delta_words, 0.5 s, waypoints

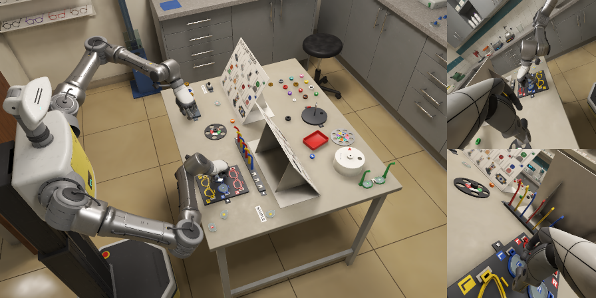R -102 1277 975, 0 100 1, 81 -1 58, 6, tips 17 34 121, 19 66 122, 7 47 72, -11 44 64. L -244 1086 1196, 0 100 0, -64 0 77, 9, tips 17 -33 122, 18 -69 123, 7 -47 80, -11 -44 71. Base. Camera 1298, -5 74 67, 100 7 0

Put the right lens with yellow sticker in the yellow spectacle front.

R right 7 up 53 near 57 tipaway 0 open 8t499495501i499506502m499500509r500499507 L right 0 open 1t500500500i500500500m500500500r500500500 B500500500
